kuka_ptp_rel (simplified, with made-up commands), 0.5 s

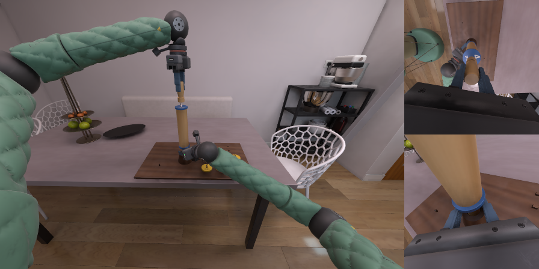R joints 58 12 -66 112 -149 60 34, 702 290 75, 51 73 -45, 82 -57 0, 44. L joints 127 51 -99 101 -64 105 141, 703 290 400, 0 1 -100, 100 -1 0, 28. Torso joints 452. Camera 149 30 490, 85 25 -46, 28 -96 0

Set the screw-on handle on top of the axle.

L: PTP_REL {A1 -0.61, A2 0.19, A3 -0.23, A4 0.54, A5 -0.19, A6 -0.25, A7 0.22}
L: GRIP(19.6)
